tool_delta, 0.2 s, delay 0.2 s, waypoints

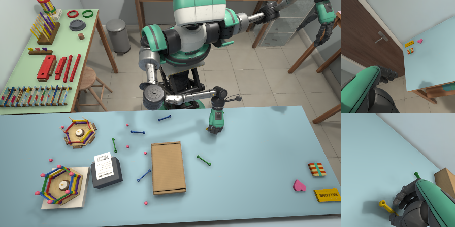R 266 878 394, -1 100 0, 1 0 -100, 17, tips 16 31 124, 21 62 125, 4 62 125, -12 64 122, -28 66 110. L 647 512 701, 0 100 -1, -37 1 93, 96, tips 15 12 123, 21 -106 124, 4 -106 125, -13 -107 122, -28 -104 102. Base. Camera 912, 1 88 48, 100 -1 0

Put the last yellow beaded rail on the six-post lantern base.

R500501512500501499499t500500500i500500500m500500500r500500500l500500500 L500500500499500500500 B500499500
